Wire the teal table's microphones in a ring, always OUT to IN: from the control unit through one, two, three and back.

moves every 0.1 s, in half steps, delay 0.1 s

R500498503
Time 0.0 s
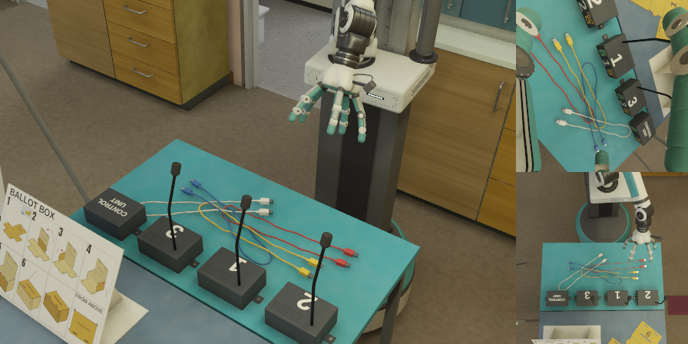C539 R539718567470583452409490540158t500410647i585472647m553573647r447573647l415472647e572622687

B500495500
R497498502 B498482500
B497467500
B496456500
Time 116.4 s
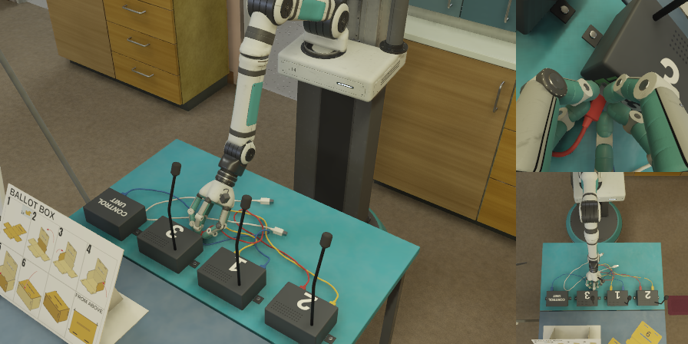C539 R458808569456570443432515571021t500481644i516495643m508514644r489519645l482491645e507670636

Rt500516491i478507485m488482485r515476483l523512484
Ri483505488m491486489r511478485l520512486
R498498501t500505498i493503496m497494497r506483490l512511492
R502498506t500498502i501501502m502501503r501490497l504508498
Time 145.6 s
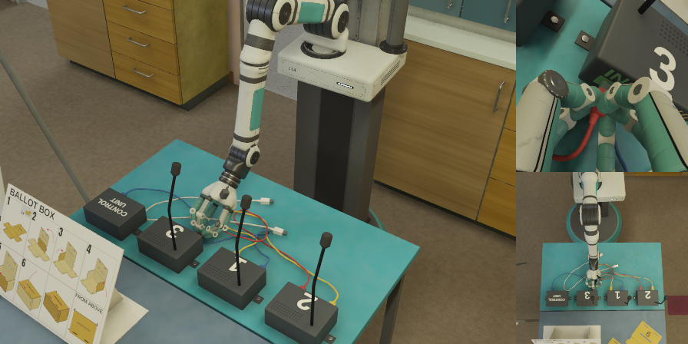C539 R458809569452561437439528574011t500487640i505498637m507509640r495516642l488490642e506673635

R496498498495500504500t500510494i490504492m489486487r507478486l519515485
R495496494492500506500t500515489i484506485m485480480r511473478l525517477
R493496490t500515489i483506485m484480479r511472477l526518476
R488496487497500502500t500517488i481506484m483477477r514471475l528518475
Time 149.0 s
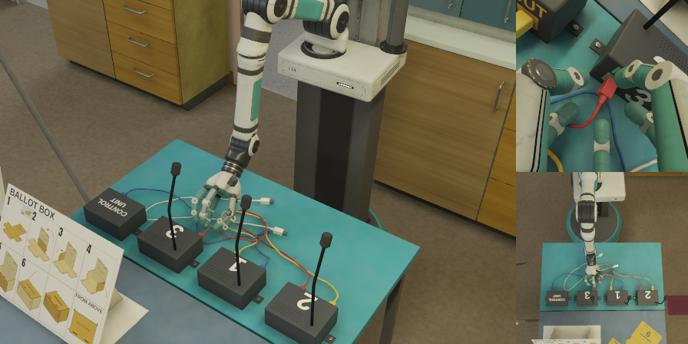C539 R464803574463557426425529560049t500468647i530491647m519526646r481526646l469490646e504670639

R541476522506442498500
R546478521506440498500
R550482517506438501500
R551484515506436501500
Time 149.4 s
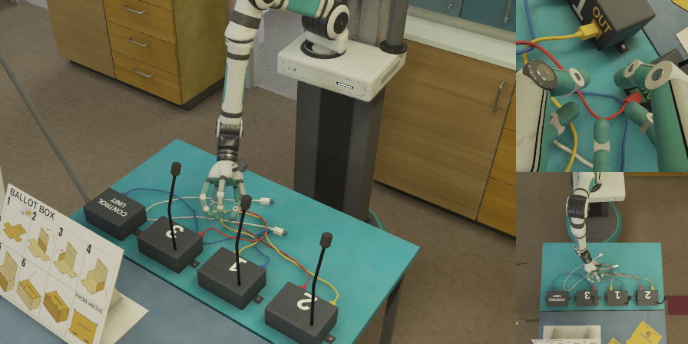C539 R475799577497560420407527524048t500468647i530490646m519526646r481526646l469490646e498664648

R553486511506434501500
R556488508507432502500
R559492506505430504500
R561496505505428504500
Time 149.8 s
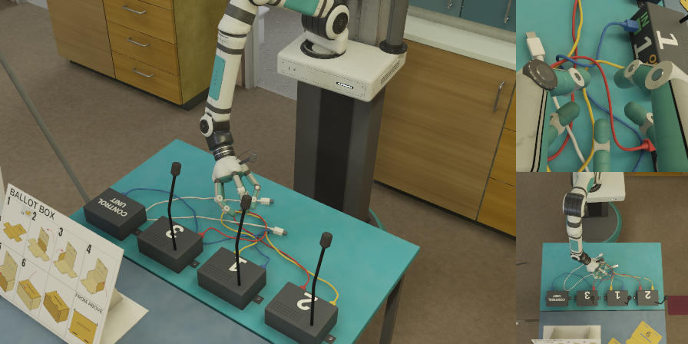C539 R488796579533564430406525478048t500469647i530490646m519526646r481526646l470490646e497662651

R561500505506430505500
R559502506504434505500
R552504506502440503500
R541508505502450503500
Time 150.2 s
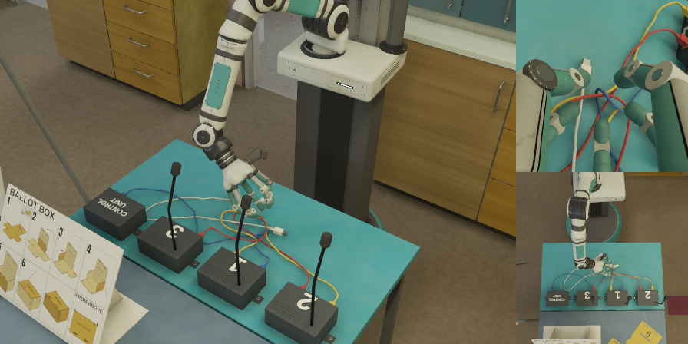C539 R503797581562568460431523432048t500469647i530490646m519526646r481526646l470490646e499667645

R531512502501462504500
R523514500500478503500
R516512498500488500500
R507506500
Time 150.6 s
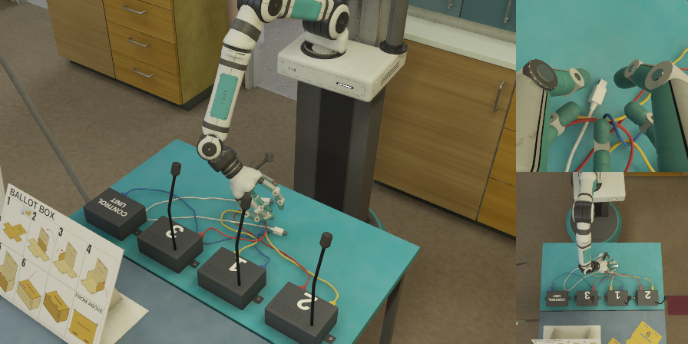C539 R508800581567569473444522420048t500469647i530490646m519526646r481526646l470490646e501670641

hold
hold
R508502497504500512500t500501500
R516506491509498526500t500503500i497501500m498498500r502497500l503501500
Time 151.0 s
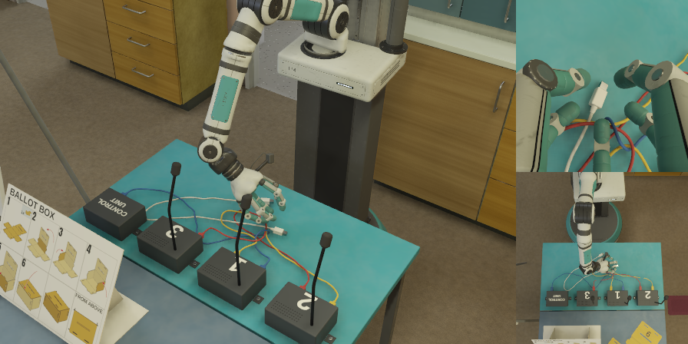C539 R509801581565572475445522420048t500469647i530490646m519526646r481526646l470490646e502670640

R525510484513494538500t500504499i495501499m497496499r503496499l504502499
R528514481515494544500t500501500i499500500m499500500r501500500l501500500
R524514482511496539500t500501500i499500500m500499500r501500500l501500500
R516514488510496530500t500499501m500500501r500500501
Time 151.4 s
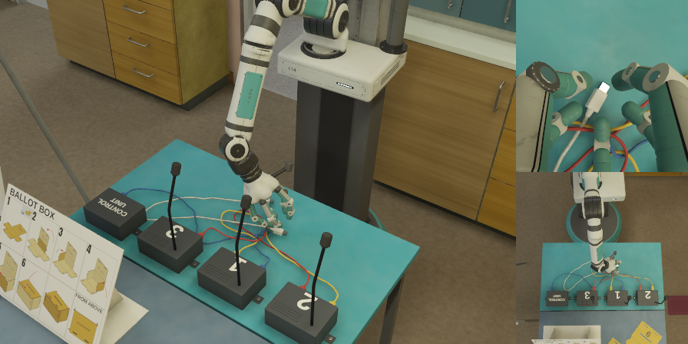C539 R513804577545588484443515419042t500471646i528491646m517524646r483524646l472491646e512665637

R513518490506498518500t500499500
R511524492
R505526496
R500520500t500502500m499498500r501498500
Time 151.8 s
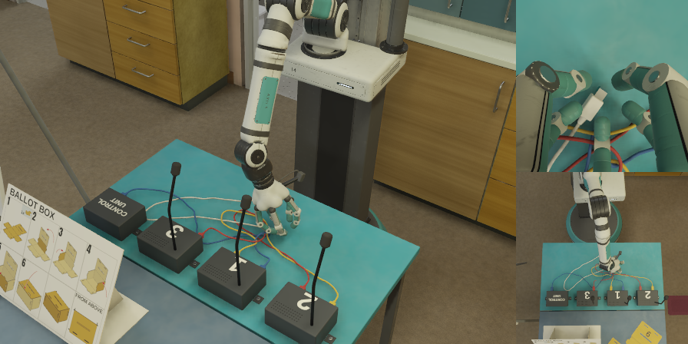C539 R515809575535593488442512419043t500471647i527491646m517524647r483524647l472491646e518665633

R498512504t500501500i499500500m499498499r500498499
R496504505t500504498i494502498m496494497r503494497l505502498
R496502505t500501500i499500500m499499500r499498500l500500501
Rt500504501i498501501m498498501r500497502l503501501
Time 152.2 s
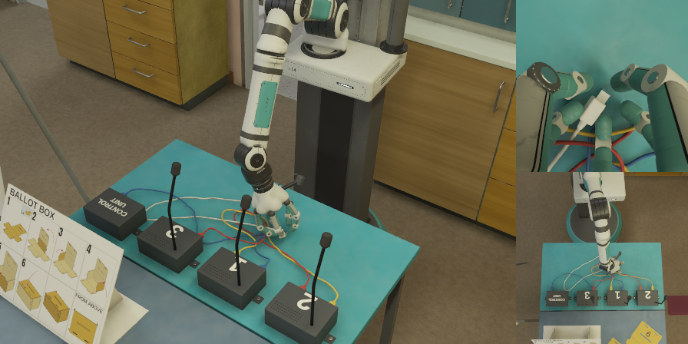C539 R515811575535593488442511419035t500473646i525492646m515520645r487521645l474491646e517667632

R504500502498498497500t500503501i498501501r499498502l503501501
R511498504496496491500t500502499i498501499m498498499r499498499l503501499
R516496505494494479500t500506497i491503496m494492496r504492496l510504496
R519496506492492469500t500501500i499500500m500499500r499498500l502501500
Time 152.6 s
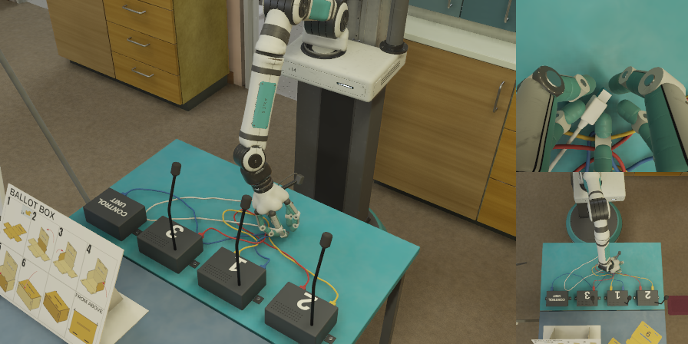C539 R517811575542590487446513417029t500477645i521493645m513518645r488519645l477492646e516669632

R516496505490490463500t500499501l501502500
R514494505490492460500i503499502r496500502l500502501
R505496504492496469500m501502501r497499501
R502496503494498479500t500498500i503499500m502503500r496500500l499502499
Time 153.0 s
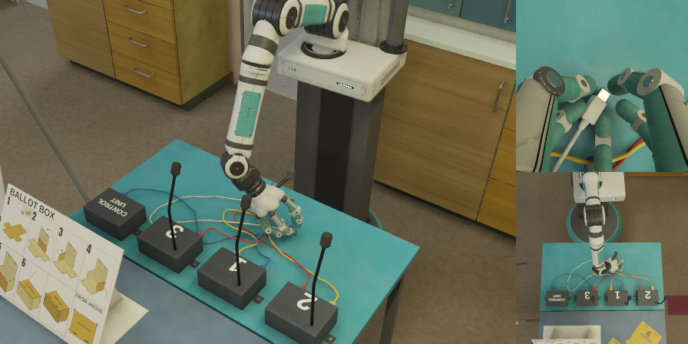C539 R521810576563576484454520413031t500477646i522493646m514518646r487520647l477491647e510675632

R502496503496500488500t500495500i506498500m503505500r494503499l496501499
R501496504499500496500t500495500r494503499l495500499
Rr495502499l495500499
R498498504l498499500
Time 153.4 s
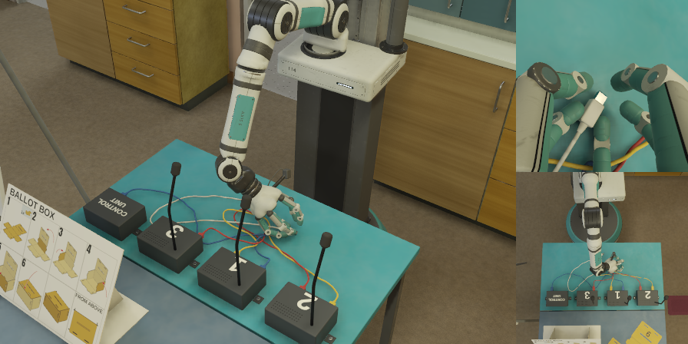C539 R521810576568571483456521413041t500472646i527491646m516522646r483523647l473492646e507678632

Rr497501500
R497498502r498501500
Rl501500500
Rr499500500l501500500
hold
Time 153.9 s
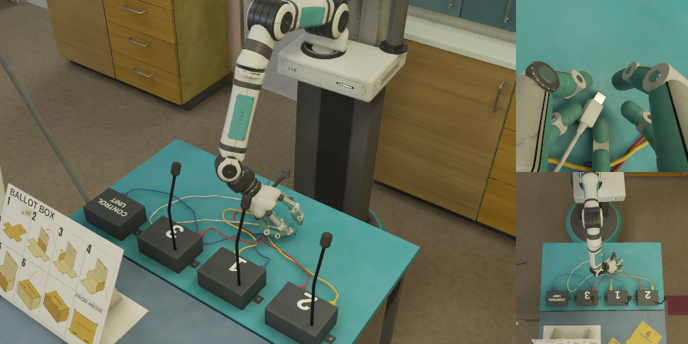C539 R521810576568571483456522413043t500471646i528491646m517523646r481524646l472491646e507678632

Rr500500501
hold
Rr501500501
hold
Rr501499500
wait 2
R495500504499508498500
R492500503499516498500t500501500i499500500m499499500r502498500l501500500
R494502505i498501499m499498499r502497499l502500499
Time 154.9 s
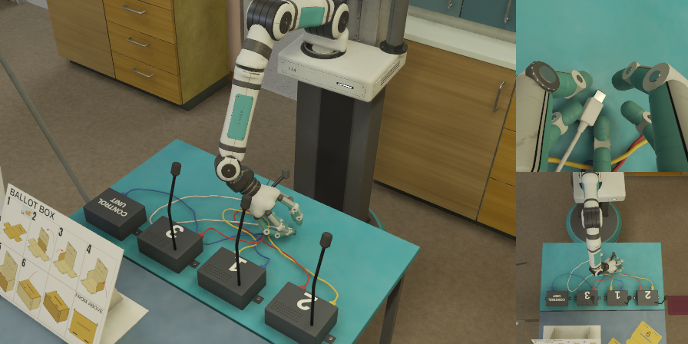C539 R520810576568571480453521415041t500471646i528491646m517523646r484523647l472491646e506678632

R496502505500504500500t500508497i489504495m493490495r506490495l511503495
R498502504t500502500i498501500m499499500r499499500l502501500
Rt500503499i496501499m497496499r502495499l505502499
Rt500507497i491503496m494492496r505489495l511505495
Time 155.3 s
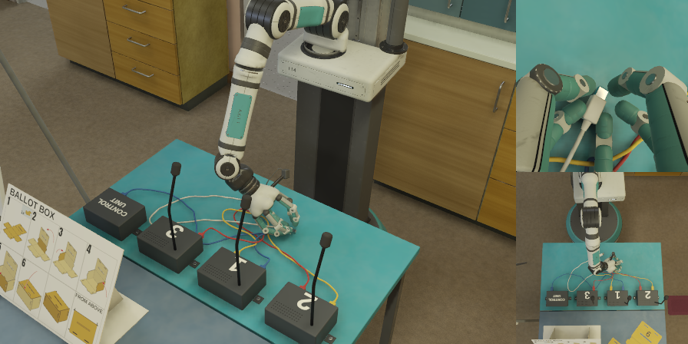C539 R519810576567571478450521416030t500476645i522493645m513518645r489520645l477491645e506678633

Rt500515493i481506490m488484489r511481488l520508489
Rt500517491i479507487m487482486r512478485l523509485
R500498503t500510495i486504492m492489492r507482489l518511489
Rt500507496i489504493m491489492r507481488l518513488
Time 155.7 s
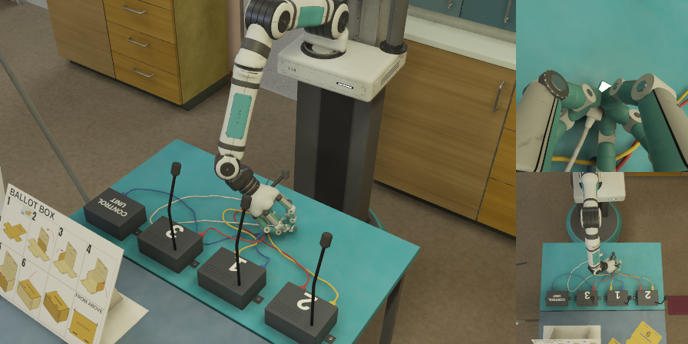C539 R519810576567571478450521416008t500488640i509497638m507508639r497514641l486489642e506678633

hold
Rt500508496i489504493
R498492501m490489491r507481487
R498486501m490488491r507480487l518514487
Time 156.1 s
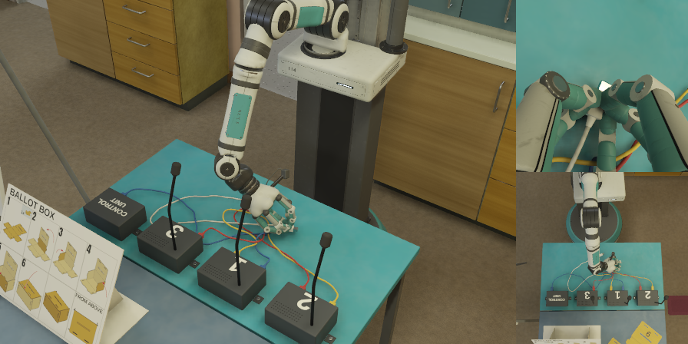C539 R519810576567571478450522416007t500489640i508497638m507508640r498514642l487489642e506677633

R500474503i488505493
R500468503t500509495i488505492m490488490
R500476503
hold
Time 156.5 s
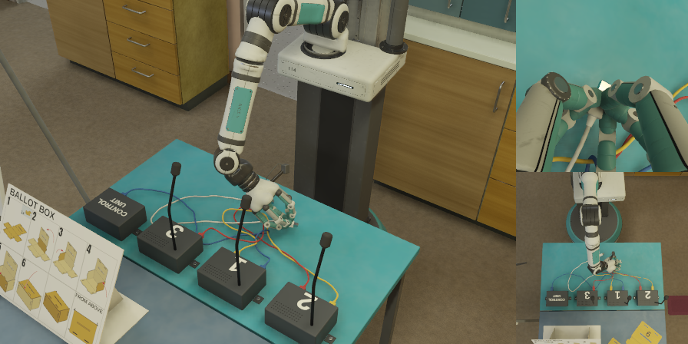C539 R519805576567571478450521416007t500489641i508497639m507507640r498514643l487489643e506674634

Rl519514486
hold
R498496501
R492486503500506500500
R482474506502514499500
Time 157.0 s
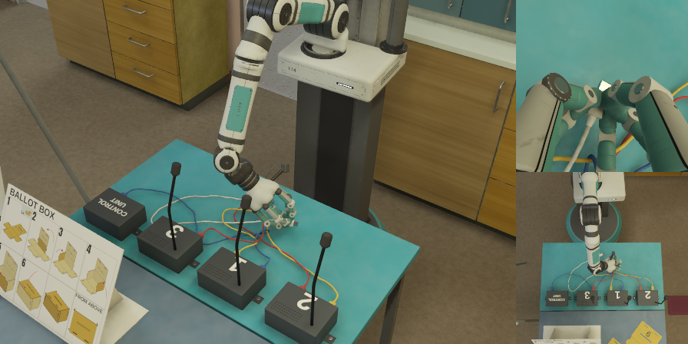C539 R518804576567571477448522417007t500489641i508497639m507507641r498514643l487489643e506672635

R466464511500528497500
R450460513499542498500
R434464522502554499500
R420470530502564499500
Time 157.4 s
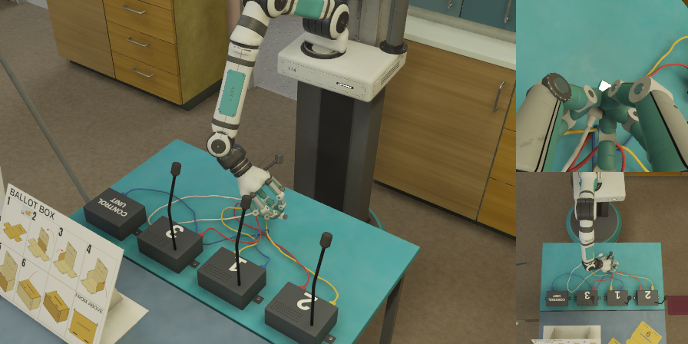C539 R510797578560570462430523432007t500489641i508497639m507508641r498514643l487489643e504666641

R413478537500568497500
R412486543500568497500
R413494545499568498500
R413498545499568498500
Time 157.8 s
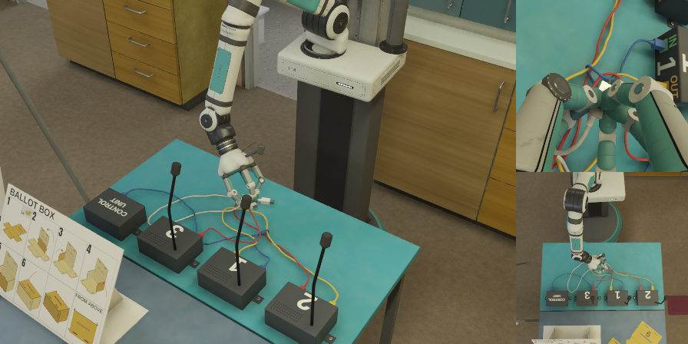C539 R490793585535569437406525475007t500489641i508497639m507508641r498514643l487489643e500658652

R414504542499570498500
R413512535499570498500
R412522523499568498500
R414530512499568498500
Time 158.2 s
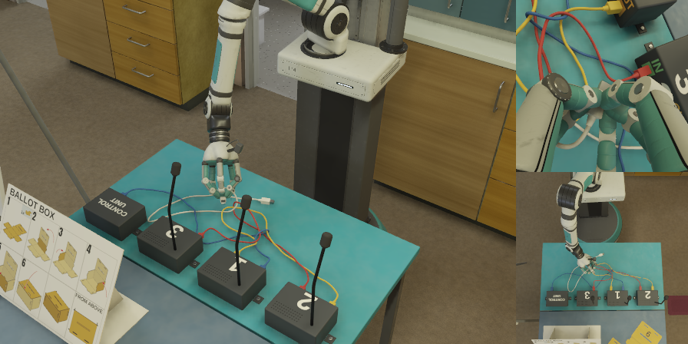C539 R470795593500568427407527525007t500489641i508497639m507508641r498514643l487489643e496655659

R420536500499566498500
R429536485498562501500
R443532477498552501500
R458526477498540501500
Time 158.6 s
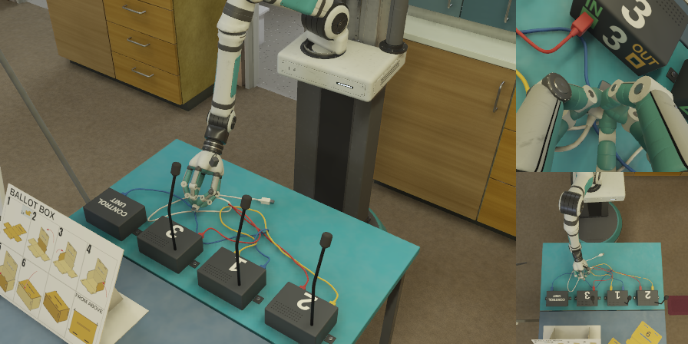C539 R452803593467568435429528565007t500489641i508497639m507508641r498514643l487489643e494662654

R466518475498526501500t500510494i487505491m489487489r508478485
R474514475500514500500
R476510475l519515486
R480506480m489486489l520515486
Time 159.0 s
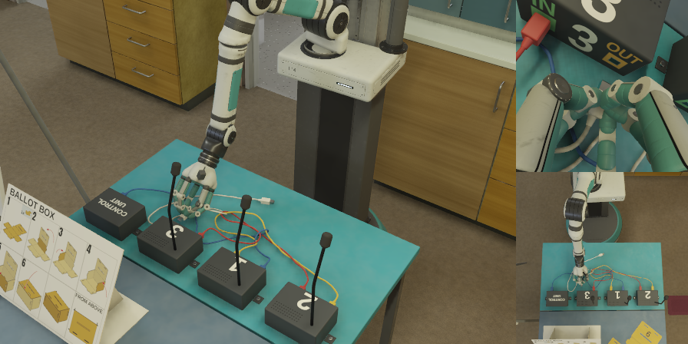C539 R444808587457568441442529576007t500489641i507497639m507508641r498513643l487489643e495669647

R489502488
R498498497m488486488l520515485
hold
hold
hold
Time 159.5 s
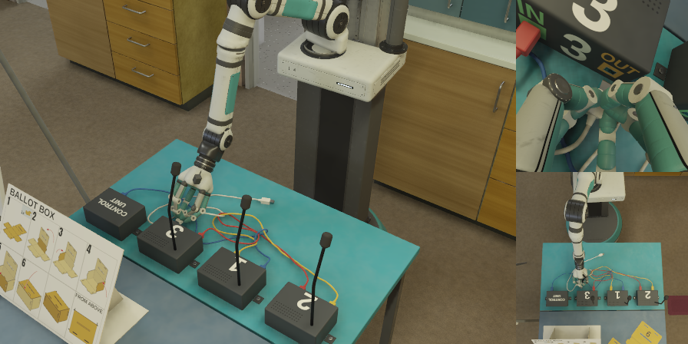C539 R442808586457568441442529576007t500490641i508497640m507507641r498513643l488489644e494670647

hold
R496500495495498506500
R493500490491498512500
R493500490
R491498492
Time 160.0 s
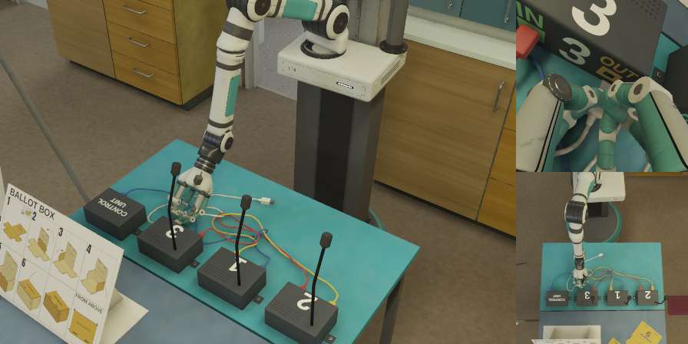C539 R441809584455564438440529574007t500490641i508497640m507507641r498513643l488489644e494672646

R491498492
R494498492
R496498495498500501500
hold
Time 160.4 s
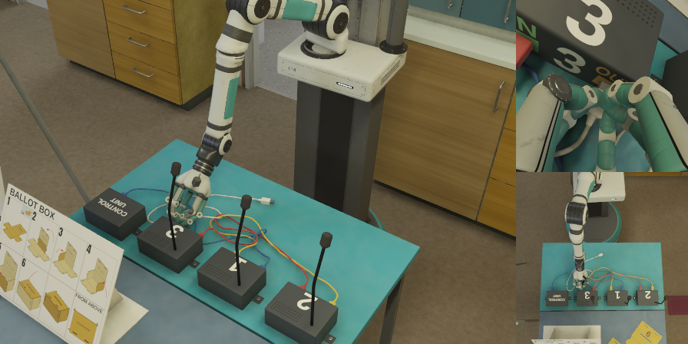C539 R440809582454564438439529574007t500490641i507497640m507507641r498513643l487489644e494673645

hold
hold
R495498496494500505500t500517488i478508481m483479478r514470474l528519474
R492498493487500510500t500519486i476508479m482477475r515469471l530519472
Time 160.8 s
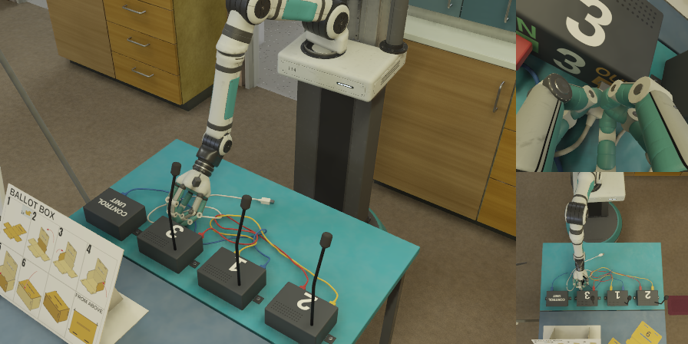C539 R440808582454563437439529574007t500490641i507497639m506508641r498513643l488489644e494673645

R490498490i476508478m482476474r515468470l531520470
R486496485495500504500t500519485i477508479m481476474l531520471
R486496485
R484498482
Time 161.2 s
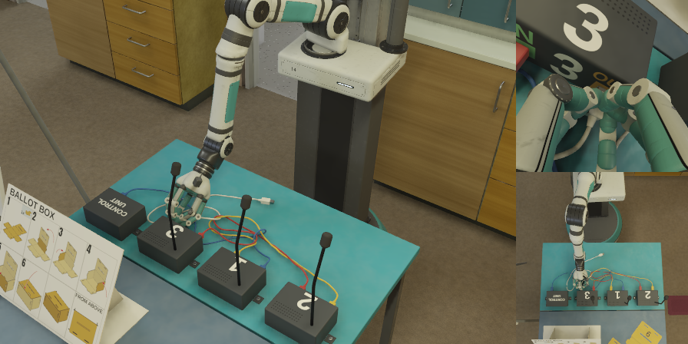C539 R439808581451558434438530572006t500490641i505498638m507507641r499513643l488489643e493676645

R483496480t500519486
R483498480
R486496485
hold
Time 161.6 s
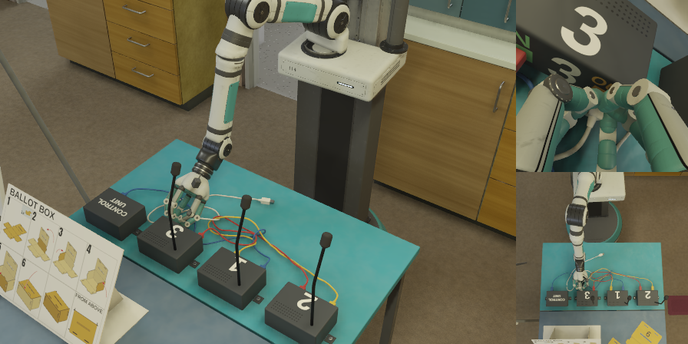C539 R438809580452558435438530573006t500490641i505498638m507508641r499513643l488489643e493676644

hold
R494496495
R501496504
R502496506
hold
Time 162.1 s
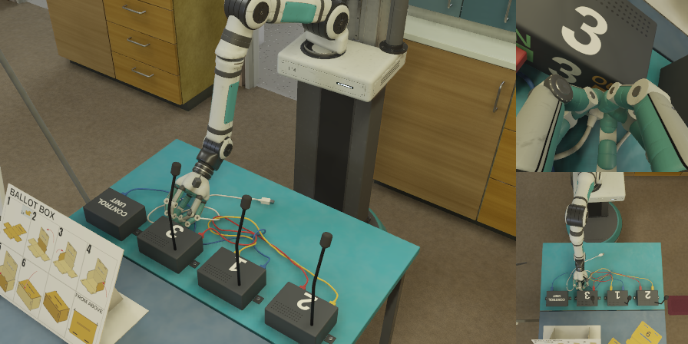C539 R439809580451557434438530572006t500490641i505498638m507507642r499513643l489489643e493676644

R501496504
hold
Ri478507480r515469471l530519471
R501496504498500501500t500510492i487504489m487484484r509477481l521515481
R502496506495500504500t500492501i508498502m500502498r496496496l501507496
Rt500479505i523493508m510517505r485511503l484501503
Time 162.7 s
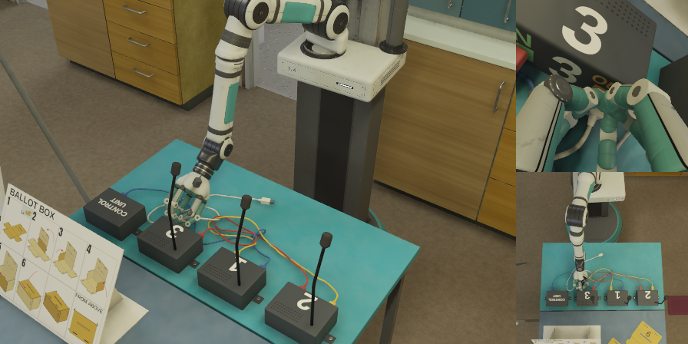C539 R439809580451557434438530572007t500490641i505498638m508507642r499513643l489489643e493676645

R503498508t500480505i524493508m511518505r483514503l481500503
R507498512t500486504r482513504l480501503
R508492511i513496504r491507502l485501502
R515484516500496500500i511497503r498501501l490501501
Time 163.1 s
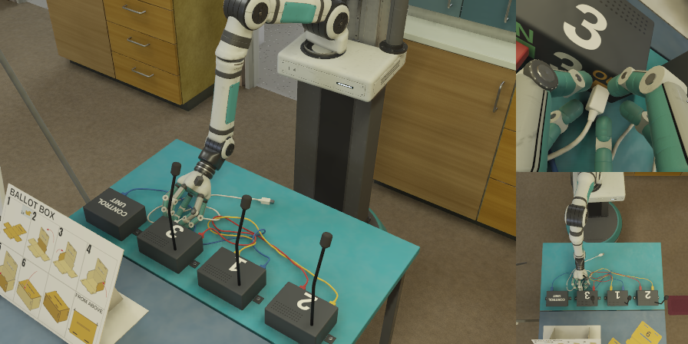C539 R439808582450555433438531572047t500469646i524492645m518524646r481527646l470490646e493676645

R524480525500492500500i509497503
R527476530502480499500i502499500
R530476530503466498500i498501499r501499500l499500500
R537474533504454499500i497501499l501500500
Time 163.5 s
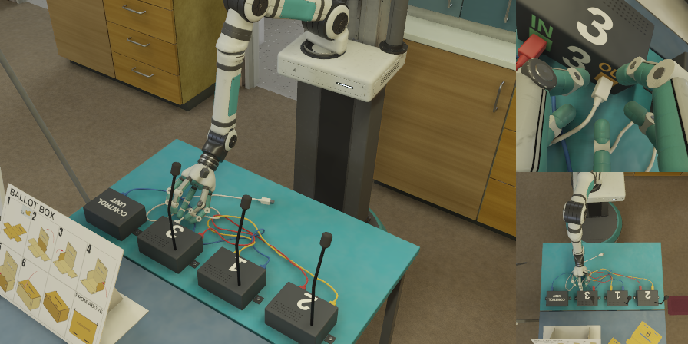C539 R444804586456555430432531567049t500468647i533489647m519525646r481527647l463490647e492671648

R543474535504446499500l503500500
R546472535504440499500l505500500
R552474536507438500500l505500500
R555478537507436500500
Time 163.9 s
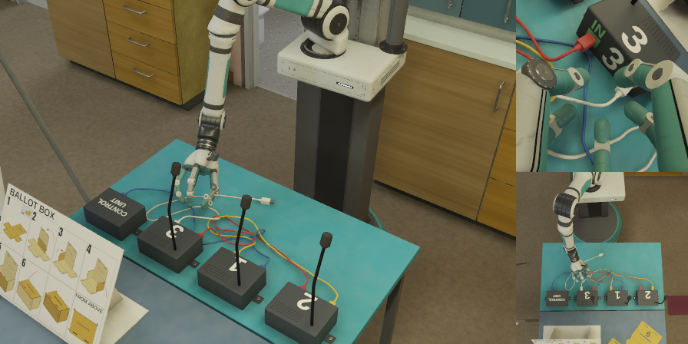C539 R454799592485558420412529538048t500468647i531490646m519526646r481526647l466490647e488665659

R559480536507434502500
R565482537505430504500
R569486536505426504500l501500500
R571492535505426504500
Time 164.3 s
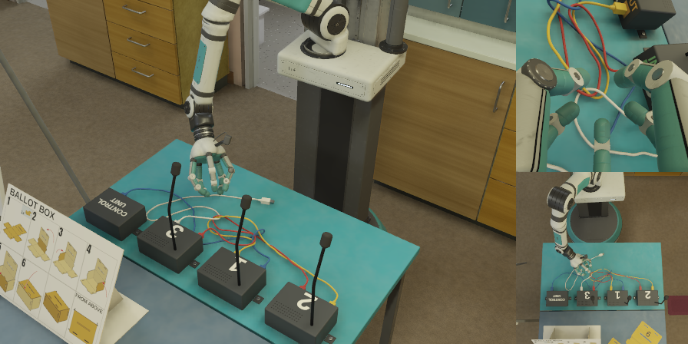C539 R470794601527562427404526486048t500468647i531490646m519526646r481526647l469490647e487661666

R572500533505426504500
R572504533506426505500
R570508530505428506500
R563512528502434506500
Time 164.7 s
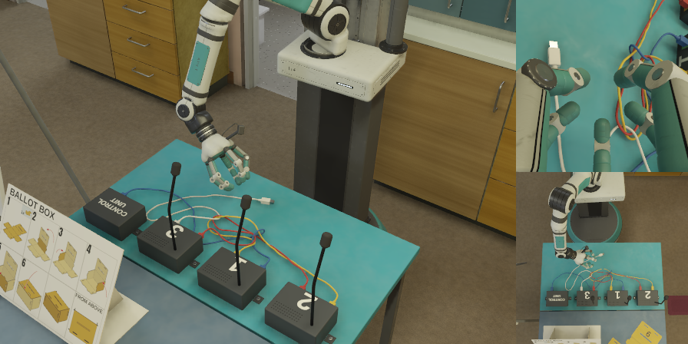C539 R486795609558567454424524439048t500468647i531490646m519526646r481526647l470490647e489662661

R551514522501446504500
R541516515501460502500
R529518508501476502500
R521516504501488502500
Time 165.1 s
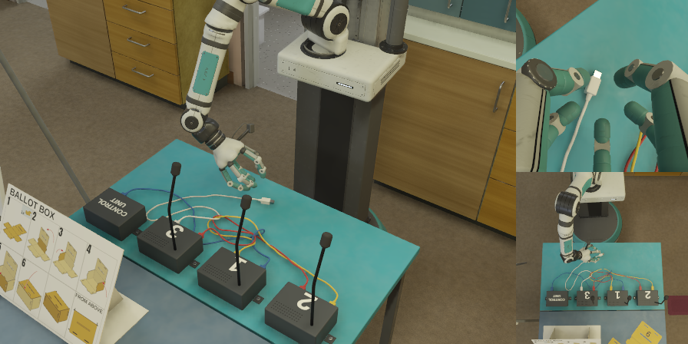C539 R496798613568569476448523418048t500468647i531490646m519526646r481526647l470490647e491664656

R510508503
hold
hold
R501500502
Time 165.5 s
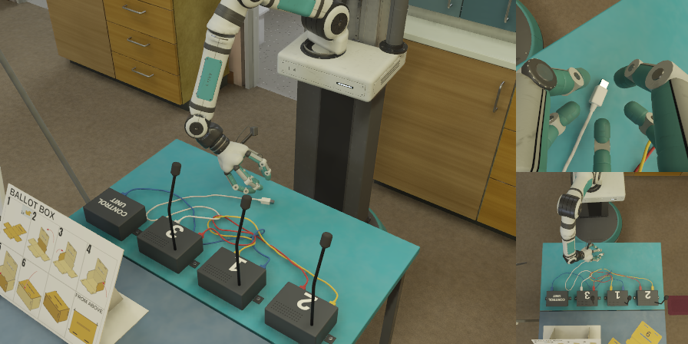C539 R499800614569569480453523415048t500468647i531490646m519526646r481526647l470490647e491665654

hold
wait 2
R503498500
hold
hold
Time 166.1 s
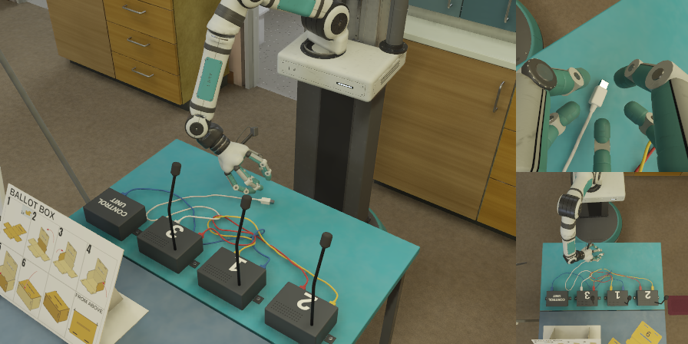C539 R499800614569569480452523415048t500468647i531490646m519526646r481526647l470490647e491665654

R503500500
R511508492498498501500
R520516483497496500500
R523522480499494498500
R520522483500496500500
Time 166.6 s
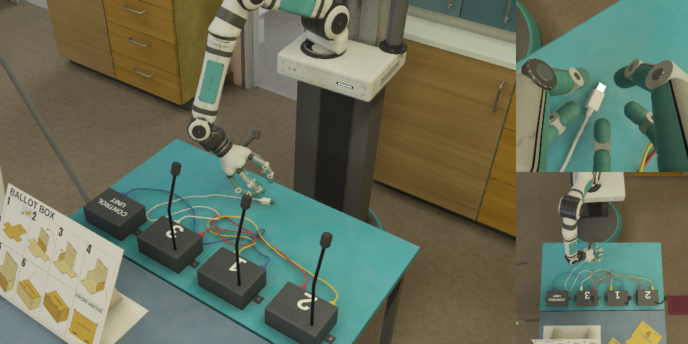C539 R502803611570569481454522414048t500468647i531490646m519526646r481526647l470490647e492668651

R516522491
R510520497
R504516499
R502512499t500502500i499500500m499499500r501498500l502501500
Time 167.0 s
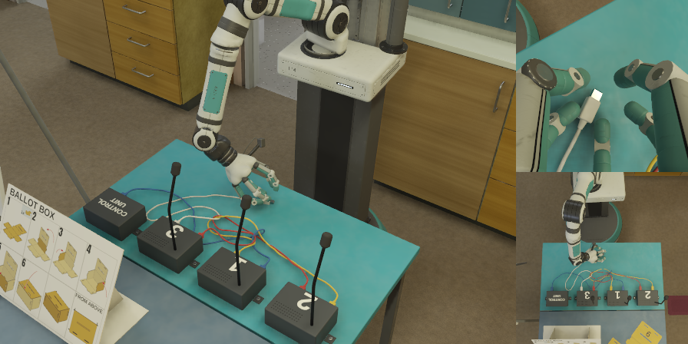C539 R505808609570569482455522413048t500468647i531490646m519526646r481526647l470490647e492671648

R500508500t500502499i498501499m498498499r502497499l503501499
R498504504t500508497i490503496m494492496r506491496l511503496
R496502505t500503500i498501500m499499500r501498500l503501500
Rt500502501i498501501m499499501r501499501l501500501
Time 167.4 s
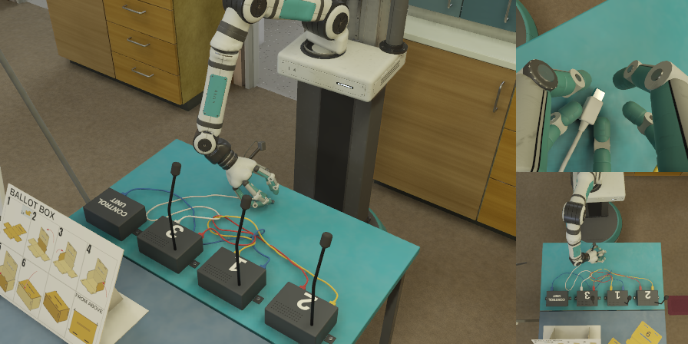C539 R505810609570569482455522413037t500473645i525492644m516521644r485521645l476492645e491673648

R498500501t500499500i501500501m500501501r500499500l500501500
Rt500508497i489503496m493491496r507490495l512505495
Rt500515493i480506490m488483490r512483489l521507489
Rt500518491i476508486m485479486r515478485l525509485
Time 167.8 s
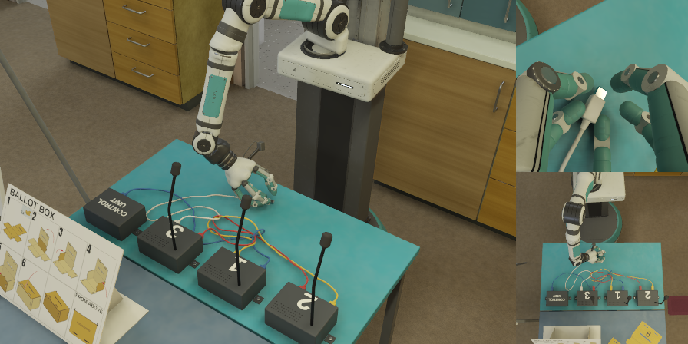C539 R504810609570569482455522413034t500475645i524492645m514520645r486520645l477492645e491674648

Rm490486489l519510487
Rt500503498i495502497m495494496r503486493l511511492
Rt500498502i504499503m499500500r498492498l505509497
Rt500500501i501500501m497497498r500490495l508510494
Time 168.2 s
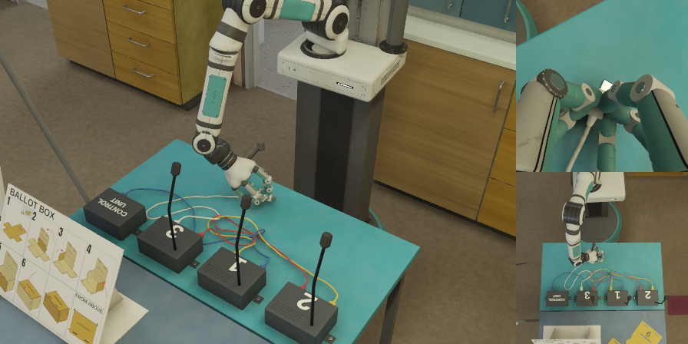C539 R504810609570569482455522413011t500487640i507497637m507509639r497515641l488489641e491673648

Rt500505497i495503497m494492494r504485491l513512490
Rt500507496i493503495m493491493r505484490l514512489
Rt500506496r504484490
hold
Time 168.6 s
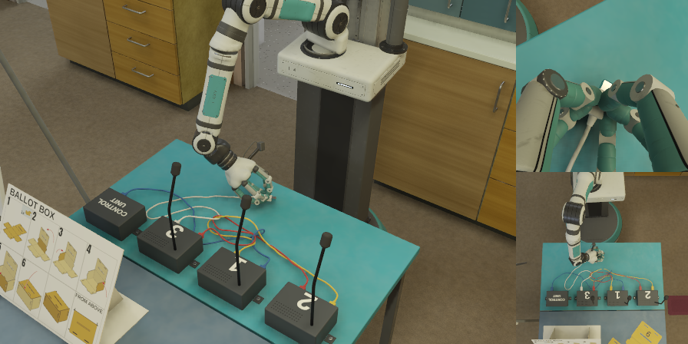C539 R504810609570569482455522413011t500487640i507497637m508509639r497515641l488489641e491673648

R500494503
R500486503
R501474502
R501468502
